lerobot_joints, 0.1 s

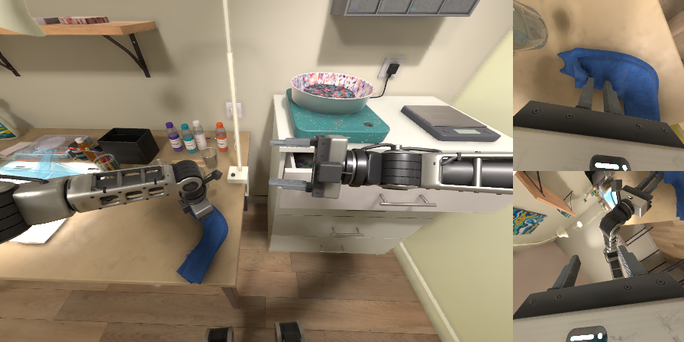R joints 99 68 -119 130 33 17 159, 375 -60 1049, 27 96 -10, -43 2 -90, 70. L joints 68 37 -94 99 60 -78 12, 444 155 779, 14 8 -99, -81 -56 -16, 18. Torso joints 398. Base. Camera 122 -5 1275, 72 -5 -69, -7 -100 0
{"right_j1.pos": 99.0, "right_j2.pos": 68.4, "right_j3.pos": -118.8, "right_j4.pos": 129.9, "right_j5.pos": 32.7, "right_j6.pos": 16.7, "right_j7.pos": 158.7, "right_grip.pos": 64, "left_j1.pos": 68.2, "left_j2.pos": 36.9, "left_j3.pos": -93.7, "left_j4.pos": 99.3, "left_j5.pos": 60.2, "left_j6.pos": -77.6, "left_j7.pos": 11.8, "left_grip.pos": 16, "t1.pos": 398.2, "forward.pos": 0.0, "left.pos": 0.0, "turn_left.pos": 0.0}

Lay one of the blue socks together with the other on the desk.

{"right_j1.pos": 99.0, "right_j2.pos": 68.4, "right_j3.pos": -118.8, "right_j4.pos": 129.9, "right_j5.pos": 32.8, "right_j6.pos": 16.7, "right_j7.pos": 158.7, "right_grip.pos": 64, "left_j1.pos": 66.3, "left_j2.pos": 35.3, "left_j3.pos": -95.2, "left_j4.pos": 98.8, "left_j5.pos": 56.4, "left_j6.pos": -77.0, "left_j7.pos": 14.3, "left_grip.pos": 28, "t1.pos": 398.2, "forward.pos": 0.0, "left.pos": 0.0, "turn_left.pos": 0.0}
